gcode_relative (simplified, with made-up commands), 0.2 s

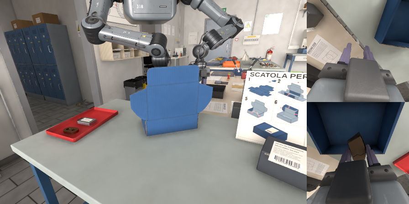R 349 -27 120, 0 0 -100, 19 -98 0, 47. L 300 210 142, 9 -1 -100, -1 -100 1, 40. Base. Camera 1039 -203 377, -92 18 -35, 20 98 -4

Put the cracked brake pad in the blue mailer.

T1 G91 G1 X21.2 Y41.5 Z1.2 A-0.3 B0.2 C-5.0 S37.2
